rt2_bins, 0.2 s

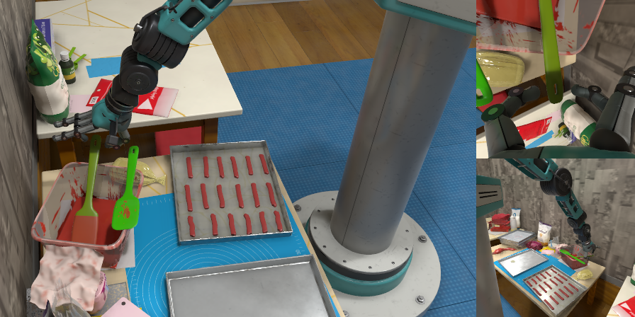R 393 -536 124, 20 -43 -88, 60 -65 46, 36, tips 0 -26 108, 19 84 111, 0 25 109, -19 84 111. Camera 1035 122 898, -67 -33 -67, -49 87 6

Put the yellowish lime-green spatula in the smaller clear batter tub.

0 127 130 134 128 128 128 166 128 127 128 128 129 127 128 128 128 128 129 127
